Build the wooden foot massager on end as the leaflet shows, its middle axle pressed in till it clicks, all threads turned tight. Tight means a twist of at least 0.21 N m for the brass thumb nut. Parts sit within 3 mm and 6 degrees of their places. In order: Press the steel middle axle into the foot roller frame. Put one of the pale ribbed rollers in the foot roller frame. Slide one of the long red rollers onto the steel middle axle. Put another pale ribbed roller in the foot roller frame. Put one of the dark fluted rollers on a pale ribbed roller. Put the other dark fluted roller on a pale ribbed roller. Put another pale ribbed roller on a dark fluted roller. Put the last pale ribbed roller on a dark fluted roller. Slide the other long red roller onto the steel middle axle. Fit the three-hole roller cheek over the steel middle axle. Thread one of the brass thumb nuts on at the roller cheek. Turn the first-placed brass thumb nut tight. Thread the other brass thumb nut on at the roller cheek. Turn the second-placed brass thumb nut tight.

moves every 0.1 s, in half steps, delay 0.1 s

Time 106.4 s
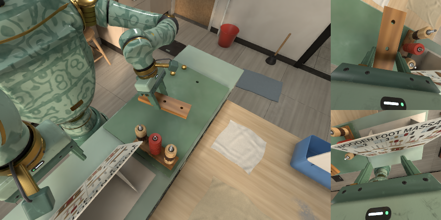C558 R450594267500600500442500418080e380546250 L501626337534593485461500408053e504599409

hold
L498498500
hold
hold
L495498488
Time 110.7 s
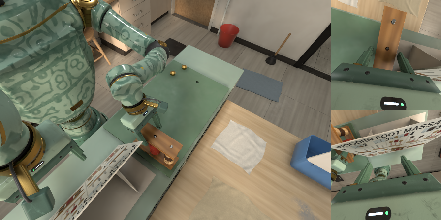C558 R450594267500600499442500418080e380545250 L494634308531593479444500417067e495610383

L484450517500498500500
L486454532501490502500
L498478551503476505500e522454528
L510504570504462507477e524466547
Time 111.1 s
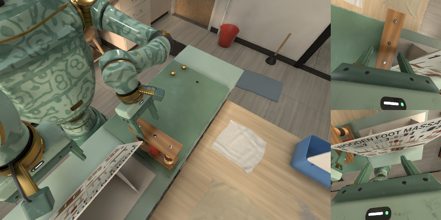C558 R450594267500600500442500418080e380545250 L491625311532593480446500416067e499601385

L520520589506450510500e525470566
L523526600505444512500
L524528605503440511500
L524528605503440511500
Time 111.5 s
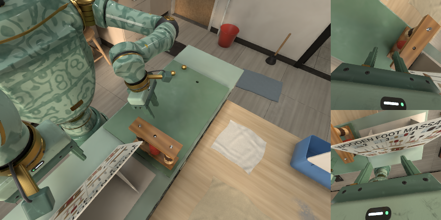C558 R450594267500600500442500418080e380545250 L495629331530595494481500402044e503594397

L525528603501440513500
L523530602501440513500
L523530602499440512500e495504596
L523528602497440512500e488508600
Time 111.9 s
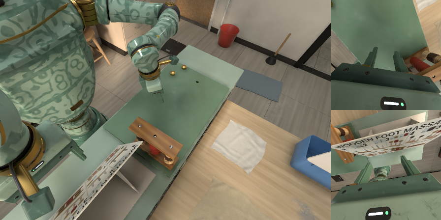C558 R450594267500600500442500418080e380546250 L500634349524597504519499402044e505591416

L525528603497440512500e481504604
L525528603495440511500e471504602
L523530602496442509500
L523528600494442509500
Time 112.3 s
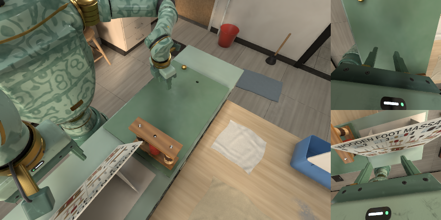C558 R450594267501600500442500418080e380545250 L505641373512599509562499422044e501592437

L523528600494442509500
L524528598492440506500
L524528598491440504500
L522526596491444504500
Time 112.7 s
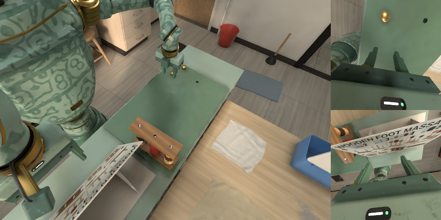C558 R450594267500600500442500418080e380545250 L509646391504600507587500450044e491591458

L522524590491448504500
L518520572493456502500
L513512550496470501500
L506506526498484500500
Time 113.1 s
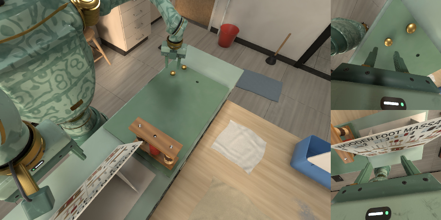C558 R450594267500600500442500418080e380545250 L514652411500600501599500488044e479586471

L502502511
L499500504500498500500
hold
L500500500
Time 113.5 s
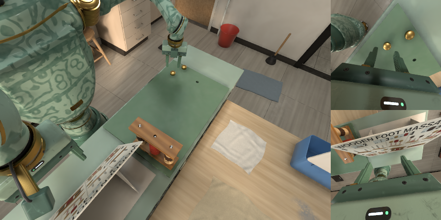C558 R450594267500600499442500418080e380545250 L514652413500600500600500493044e477585474

L500506498
L500518498
L502536499
L503554497
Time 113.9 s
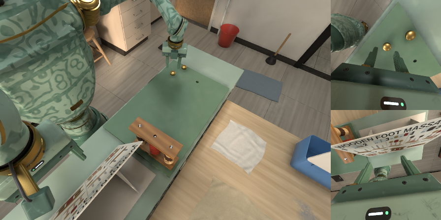C558 R450594267500600499442500418080e380545250 L515655413500600500600500493044e478585473

L503556497
L502544499
L502526500
L500510500
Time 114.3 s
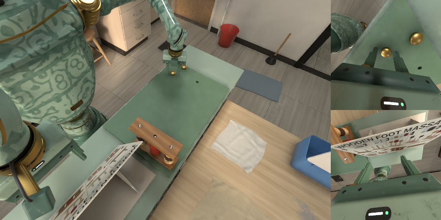C558 R450594267500600499442500418080e380545250 L516665413500600500600500493044e480588471

hold
hold
hold
L500500500500500500460
L498500500500500500460
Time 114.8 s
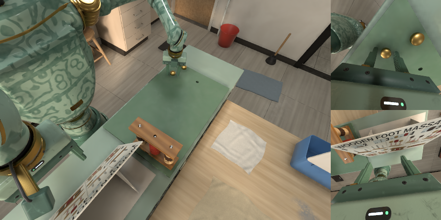C558 R450594267500600499442500418080e380545250 L516666413500600500600500493044e480588471

L498500500500500500460
hold
L500496502
L500486502
L499472498
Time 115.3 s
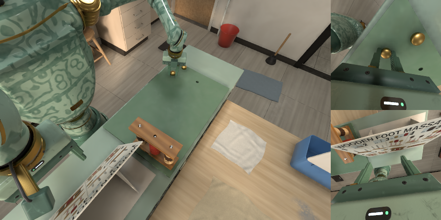C558 R450594267500600499442500418080e380545250 L516666413500600500600500493026e480588471

L494458482500494500500
L490450465500488500500
L482454436500478500500
L477462414500470502500
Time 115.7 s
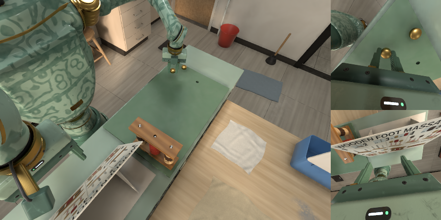C558 R450594267500600499442500418080e380545250 L515658409501600500600499497026e480587471

L474466401500466502500
L475466399500466500500e557514427
L472466401502464500500e556506423
L472464401500464500500e551504416
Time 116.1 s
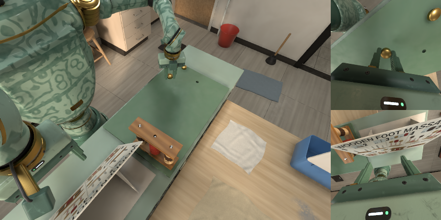C558 R450594267500600499442500418080e380546250 L510651390500600500598500520026e490592459

L472466401500464502500
L472466401500464500500
L472466401500464500500
L472466401500466500500
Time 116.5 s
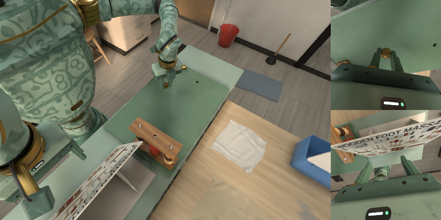C558 R450594267500600499442500418080e380546250 L505644369500600501589500545026e501592440

L472466401498466500500
L472464401498464500500
L472464401498464500500
L472466401500464502500
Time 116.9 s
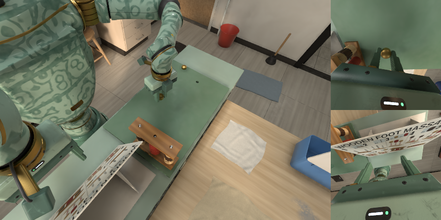C558 R450594267500600499442500418080e380546250 L499637348500600501575499566026e506586419

L472466401500466500500
L472466401498466500500e484470404
L473468405498468500500e478474410
L475470414498470500500e475478418
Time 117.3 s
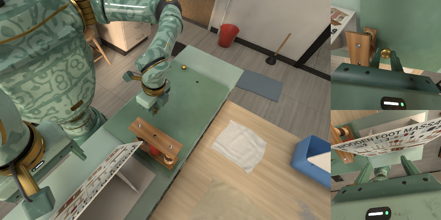C558 R450594267500600499442500418080e380545250 L494630327500600501556499583026e504578397

L482478436498478500500
L489486460498486500500
L496494483498492500500
hold
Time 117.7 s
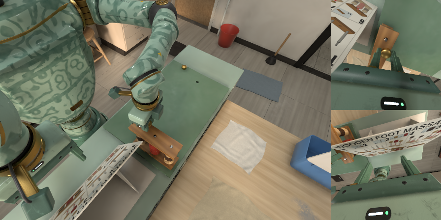C558 R450594267500600499442500418080e380545250 L490626313500600501542499591026e499575384

hold
hold
L486498509
L472500516
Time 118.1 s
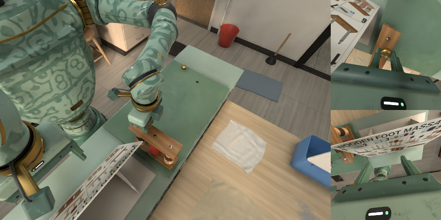C558 R450594267500600499442500418080e380545250 L490625312500600500540500592026e499574383

L467504517
L472510516
L483512510
L493510504
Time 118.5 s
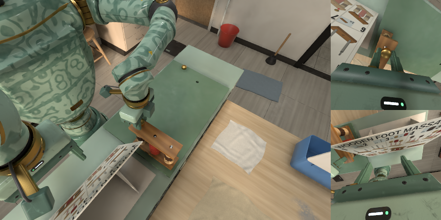C558 R450594267500600500442500418080e380545250 L484627315501600500540500592026e500574385

L498510501
L498510500
L500508500
L500506500
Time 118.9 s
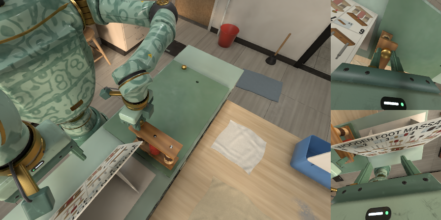C558 R450594267500600499442500418080e380545250 L484629315500600500540500592026e500575385

hold
hold
L500506500500546500500
L500506500500590500500
L500506500500610500500e501546494
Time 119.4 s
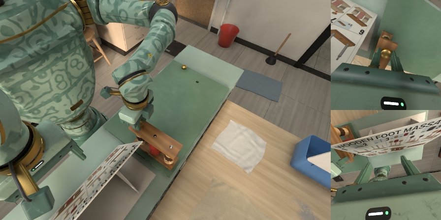C558 R450594267500600499442500418080e380545250 L484629315500600500550500586026e500576385

L498506500500612500500
L498506501500614500500
L498506501500614500500
L500506502500614500500e496546493
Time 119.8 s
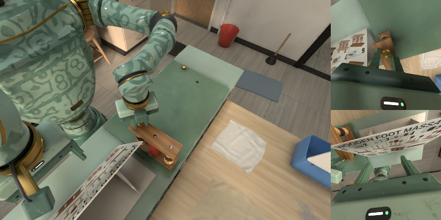C558 R450594267500600499442500418080e380546250 L484629315500600499597500525026e500584384

L500506502500612500500
L500506500500612498500e492546492
L498506500500614498500
L498506500500614498500
